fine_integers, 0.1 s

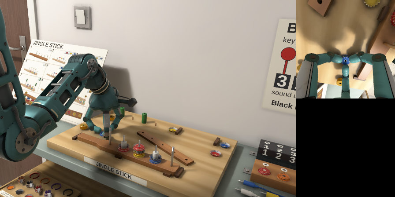R 447 19 29, 0 0 -100, -97 23 0, 20, tips 0 -18 135, 16 9 135, -16 9 135. Base. Camera -133 -460 414, 82 46 -33, 50 -86 5
44658,1940,2907,19545,-24591,59,2035,0,-1832,13532,1608,928,13544,-1605,926,13544,0,0,0

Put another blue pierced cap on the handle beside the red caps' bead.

44675,2153,3859,19494,-24637,63,560,0,-1194,13133,593,335,12819,-587,332,12821,-2,0,4
